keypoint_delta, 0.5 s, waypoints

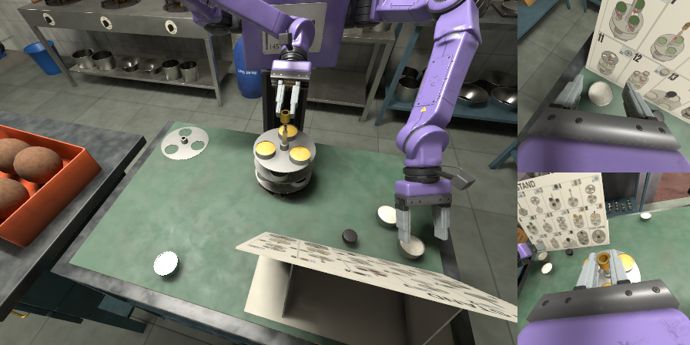R 49 368 489, -18 50 -85, -98 0 20, 23. L 343 521 230, 5 70 -71, -100 0 -7, 72. Camera 613, -4 78 63, 100 5 0

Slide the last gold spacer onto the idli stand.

R501518490478500505523500496 L500500500499500500499500500
